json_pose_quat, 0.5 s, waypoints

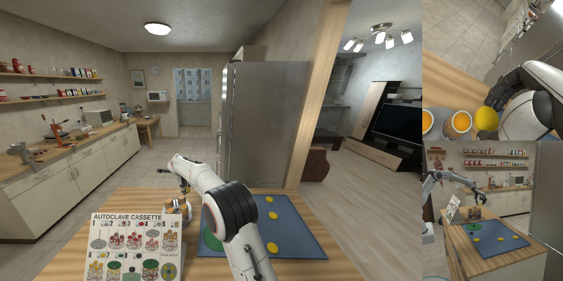R 758 316 207, 1 -1 -100, 99 -12 1, 46, tips 21 30 177, 34 97 178, 9 98 178, -15 60 83, -31 58 75. Base. Camera 35 158 819, 93 0 -37, 0 -100 0
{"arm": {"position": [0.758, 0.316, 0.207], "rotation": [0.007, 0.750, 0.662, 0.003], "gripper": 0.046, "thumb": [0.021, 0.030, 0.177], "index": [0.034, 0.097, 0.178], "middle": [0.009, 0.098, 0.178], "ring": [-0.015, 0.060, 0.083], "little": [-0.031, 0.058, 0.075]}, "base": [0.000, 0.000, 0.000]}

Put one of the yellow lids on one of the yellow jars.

{"arm": {"position": [0.725, 0.415, 0.220], "rotation": [0.005, 0.745, 0.667, 0.000], "gripper": 0.032, "thumb": [0.022, 0.036, 0.176], "index": [0.033, 0.095, 0.178], "middle": [0.009, 0.096, 0.177], "little": [-0.030, 0.058, 0.076]}}
